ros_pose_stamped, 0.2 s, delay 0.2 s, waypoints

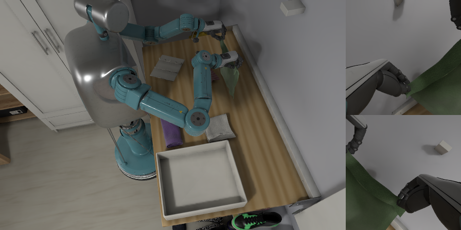R 577 -243 1062, 44 -1 -90, 89 -12 43, 1, tips 16 41 123, 22 57 125, 5 57 125. L 633 -34 1062, 43 -9 -90, -87 20 -44, 0, tips 16 -39 125, 22 -54 126, 4 -54 127. Base. Camera 41 -885 1915, 15 53 -84, 90 -43 -11
right_pose: {position: {x: 0.5774, y: -0.2432, z: 1.0618}, orientation: {x: 0.732, y: 0.644, z: 0.163, w: 0.153}}
right_gripper: {position: 0.0011}
right_thumb: {thumb_x: 0.0163, thumb_y: 0.0410, thumb_z: 0.1228}
right_index: {index_x: 0.0216, index_y: 0.0568, index_z: 0.1247}
right_middle: {middle_x: 0.0046, middle_y: 0.0575, middle_z: 0.1248}
left_pose: {position: {x: 0.6327, y: -0.0342, z: 1.0622}, orientation: {x: -0.607, y: 0.762, z: -0.175, w: 0.144}}
left_gripper: {position: 0.0002}
left_thumb: {thumb_x: 0.0157, thumb_y: -0.0387, thumb_z: 0.1248}
left_index: {index_x: 0.0219, index_y: -0.0538, index_z: 0.1265}
left_middle: {middle_x: 0.0041, middle_y: -0.0541, middle_z: 0.1268}
base: {forward: 0.0000, left: 0.0000, turn_left: 0.000}

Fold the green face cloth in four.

right_pose: {position: {x: 0.5783, y: -0.2434, z: 1.0619}, orientation: {x: 0.732, y: 0.644, z: 0.162, w: 0.153}}
right_gripper: {position: 0.0000}
right_thumb: {thumb_x: 0.0181, thumb_y: 0.0595, thumb_z: 0.1149}
right_index: {index_x: 0.0202, index_y: 0.0435, index_z: 0.1193}
right_middle: {middle_x: 0.0047, middle_y: 0.0504, middle_z: 0.1215}
left_pose: {position: {x: 0.6323, y: -0.0345, z: 1.0625}, orientation: {x: -0.607, y: 0.762, z: -0.175, w: 0.144}}
left_gripper: {position: 0.0000}
left_thumb: {thumb_x: 0.0184, thumb_y: -0.0646, thumb_z: 0.1139}
left_index: {index_x: 0.0194, index_y: -0.0352, index_z: 0.1184}
left_middle: {middle_x: 0.0047, middle_y: -0.0431, middle_z: 0.1212}
base: {forward: -0.0001, left: -0.0005, turn_left: -0.001}
